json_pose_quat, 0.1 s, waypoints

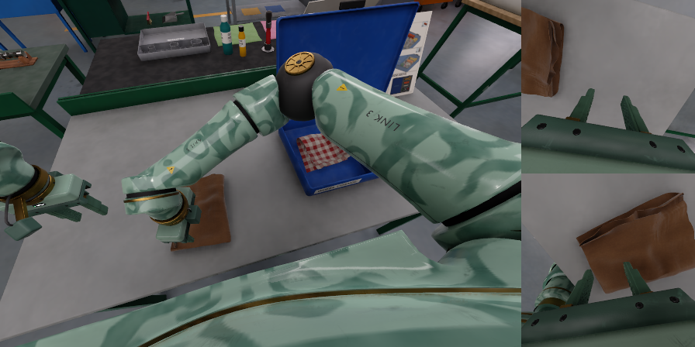R 310 120 73, 3 1 -100, 97 -25 2, 55. L 381 333 135, 1 -1 -100, -1 100 -1, 48. Base. Head -15 58. Camera 127 -18 556, 51 -14 -85, -26 -97 0
{"right": {"position": [0.310, 0.120, 0.073], "rotation": [0.005, 0.791, 0.612, 0.014], "gripper": 0.055}, "left": {"position": [0.381, 0.333, 0.135], "rotation": [0.003, -0.006, 1.000, -0.005], "gripper": 0.048}, "base": [0.000, 0.000, 0.000], "head": [-0.262, 1.009]}

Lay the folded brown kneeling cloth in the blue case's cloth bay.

{"right": {"position": [0.295, 0.116, 0.071], "rotation": [0.009, 0.748, 0.664, 0.014], "gripper": 0.058}, "left": {"position": [0.381, 0.332, 0.135], "rotation": [0.000, -0.006, 1.000, -0.001]}, "head": [-0.260, 1.007]}
